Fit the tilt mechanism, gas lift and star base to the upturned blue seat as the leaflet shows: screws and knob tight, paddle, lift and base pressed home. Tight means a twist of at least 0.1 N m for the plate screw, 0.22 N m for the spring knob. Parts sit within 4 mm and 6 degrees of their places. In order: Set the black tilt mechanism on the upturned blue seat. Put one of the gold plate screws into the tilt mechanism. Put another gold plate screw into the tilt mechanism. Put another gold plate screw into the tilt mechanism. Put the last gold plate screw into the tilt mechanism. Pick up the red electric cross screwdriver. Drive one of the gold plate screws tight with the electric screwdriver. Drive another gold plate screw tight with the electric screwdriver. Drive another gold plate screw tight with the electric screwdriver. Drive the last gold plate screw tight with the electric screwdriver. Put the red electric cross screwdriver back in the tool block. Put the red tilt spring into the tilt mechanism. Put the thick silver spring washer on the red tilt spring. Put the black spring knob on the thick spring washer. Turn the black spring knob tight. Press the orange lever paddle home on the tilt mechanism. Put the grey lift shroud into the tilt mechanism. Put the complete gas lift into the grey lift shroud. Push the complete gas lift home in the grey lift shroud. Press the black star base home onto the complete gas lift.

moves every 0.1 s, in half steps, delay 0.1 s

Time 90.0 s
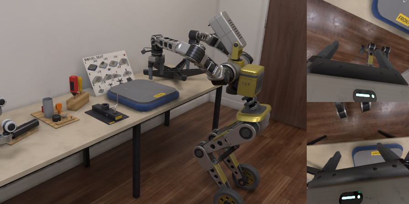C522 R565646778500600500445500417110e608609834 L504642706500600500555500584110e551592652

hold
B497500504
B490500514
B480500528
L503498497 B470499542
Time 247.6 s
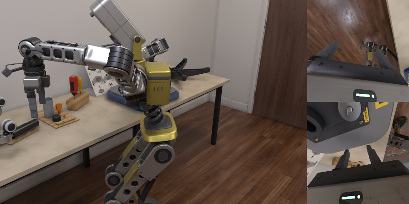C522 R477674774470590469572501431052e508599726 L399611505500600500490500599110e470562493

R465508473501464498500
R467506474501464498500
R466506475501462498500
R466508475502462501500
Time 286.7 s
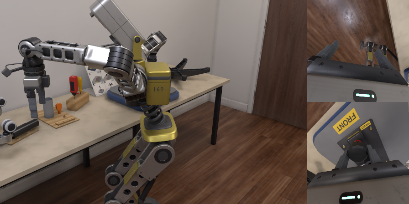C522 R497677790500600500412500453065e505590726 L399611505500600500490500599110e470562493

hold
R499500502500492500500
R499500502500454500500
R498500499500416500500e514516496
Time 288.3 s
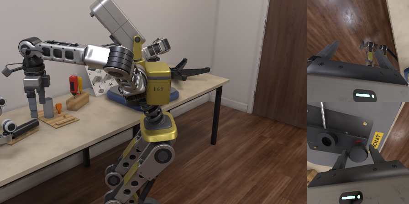C522 R497677790500600500599500490065e512599723 L399611505500600500490500599110e470562493

R500500500500396500500e507514495
R502500501500394500500
R500500500500394500500
R500500500500394500500
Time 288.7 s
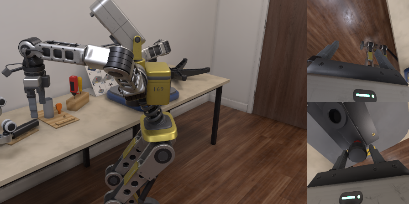C522 R497677790500600500577500564065e513602723 L399611505500600500490500599110e470562493

R500500500500394500500
R500500500500394500500e504514498
R498500499500394500500
R500500500500394500500
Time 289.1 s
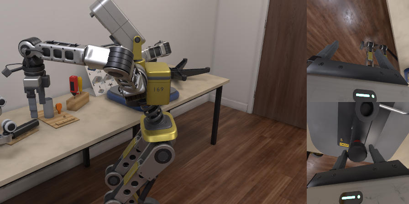C522 R497677790500600500507500600065e514604722 L399611505500600500490500599110e470563493

R500500500500394500500
R500500500500394500500
R500500500500394500500
R500500500500402500500e503512500
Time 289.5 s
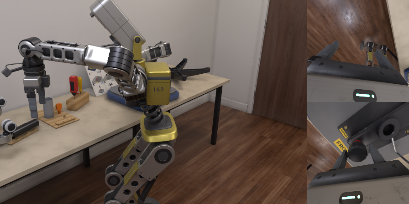C522 R497677790500600500433500574065e514605722 L399611505500600500490500599110e470563493

R500500500500438500500
hold
hold
hold
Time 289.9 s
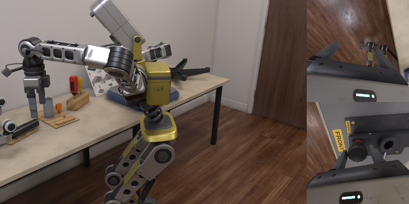C522 R497677790500600500415500553065e514606722 L399611505500600500490500599110e470562493

R500500500500500500484
hold
hold
hold
R500500500500524500500
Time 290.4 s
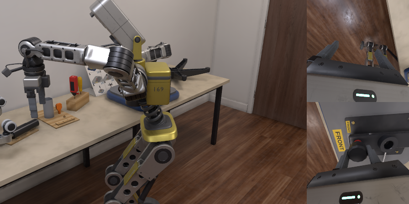C522 R497677790500600500415500553051e514606722 L399611505500600500490500599110e470562493

R500500500500566500500
R500500500500596500500
R500500500500606500500
R499500502500606500500e497498503
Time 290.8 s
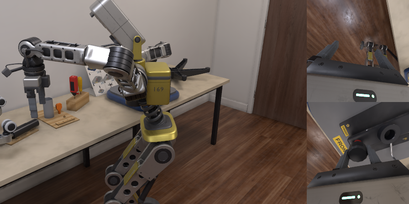C522 R497677790500600500454500589051e514604722 L399611505500600500490500599110e470562493

R499500502500606500500
R499500502500606500500
R499500502500606500500
R500500503500606500500e497496500
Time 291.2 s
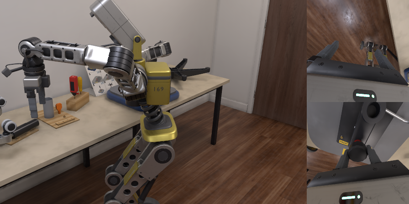C522 R497677790500600500532500595051e513602722 L399611505500600500490500599110e470562493

R499500504500606500500
R499500504500606500500
R499500504500606500500
R499500504500606500500
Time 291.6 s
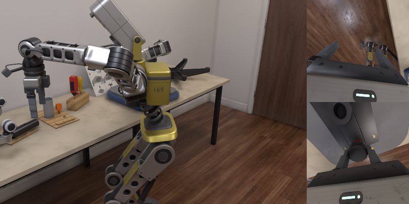C522 R497677790500600500590500543051e512601723 L399611505500600500490500599110e470563493

R500500506500608500500e496496502
R500500506500608500500
R500500506503606500500
R502500504501606498500
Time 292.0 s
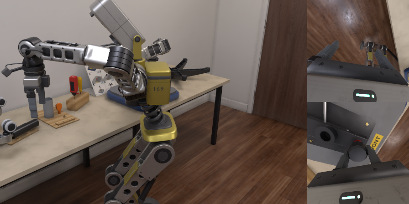C522 R497677789500600499593500464051e512599723 L399611505500600500490500599110e470562493

R502500504500606500500
R502500504500606500500e493490502
R503500505501606498500
R502500504501606498500
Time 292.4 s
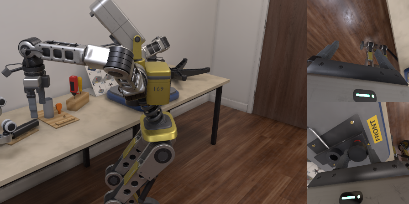C522 R497677790499600500540500408051e510596724 L399611505500600500490500599110e470563493

R503500503500606500500e493488502
R503500503500606500500
R503500503500608500500
R503500503498608499500e488488505
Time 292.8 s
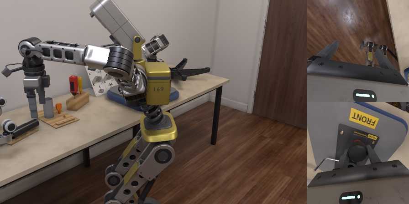C522 R497677790499600500461500408051e508593725 L399611505500600500490500599110e470562493

R503500503498606499500
R503500503500582500500
R503500500500540500500
R503500500500514500500
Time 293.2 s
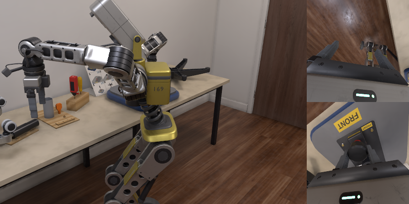C522 R497677790500600500414500450052e506590726 L399611505500600500490500599110e470562493

hold
hold
R502500501500504500515
hold
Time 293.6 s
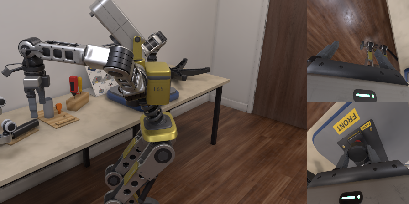C522 R497677790500600500413500451052e506590726 L399611505500600500490500599110e470562493

hold
hold
R500494500
R500486500
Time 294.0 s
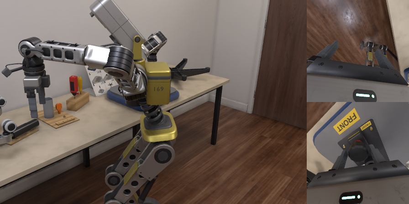C522 R497677790500600500412500453067e506590726 L399611505500600500490500599110e470562493

R498472499
R497458497
R482452493500494500500e485452493
R461454484502486501500e473436492
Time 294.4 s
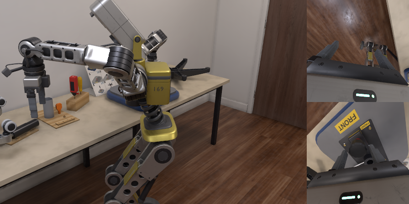C522 R496669790500600500412500452067e505583724 L399611505500600500490500599110e470562493

R437462472502480501500e465430488
R417470462500474503500e455430488
R405476457502470504500e445434490
R402478457503468503500e440438487
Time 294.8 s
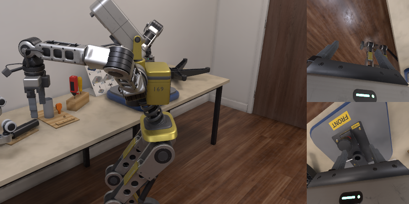C522 R481662783498600501422500438067e495568721 L399611505500600500490500599110e470562493

R403478456503468503500e438444486
R402478454500468503500
R402478454500468503500
R402478457502470504500
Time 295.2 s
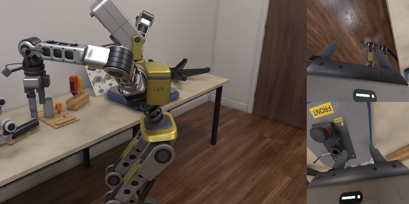C522 R460657773496600502439500421067e484558718 L399611505500600500490500599110e470562493

R402480457502470504500
R402482454502468504500
R402484454502468504500e476492497
R400486456502468504500e475498502
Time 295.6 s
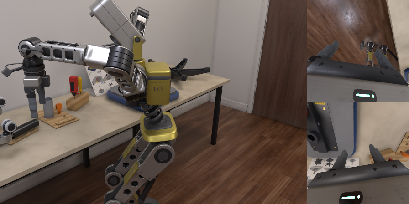C522 R438653762493600503460500408067e477554716 L399611505500600500490500599110e470562493

R424492466500476503500e485506508
R465496483499490502500e512518513
R493498496499498502500e534526519
Re538530520
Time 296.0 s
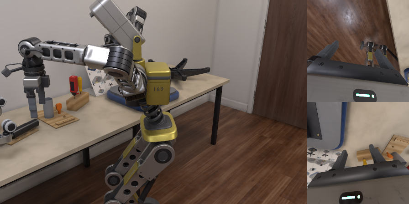C522 R425651756492600502473500404067e478557719 L399611505500600500490500599110e470562493

Re535532517
Re534534516
Re534536516
Re532538518
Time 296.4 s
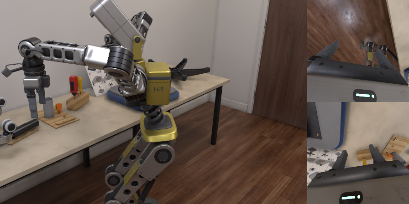C522 R425651756491600502473500404067e486564722 L399611505500600500490500599110e470563493

R484500494500496500494e518536519
R444498476500482503500e483528522
R411494460500472503500e456522526
R400496453500468503500e444526528
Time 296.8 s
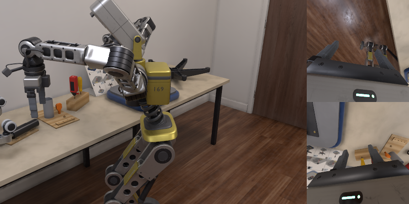C522 R417650753490600501482499402061e484571727 L399611505500600500490500599110e470562493

R399498455500468503500e440534530
R399500455499468504500e435544529
R400500453500470506500e434554527
R400500453502470504500
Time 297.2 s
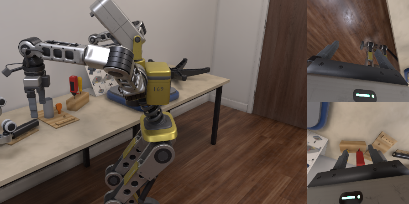C522 R395650742488599498506499400061e469581733 L399611505500600500490500599110e470563493

R412500458500472503500
R443502474499482504500
R469500487499490504500
R478498489500492503500
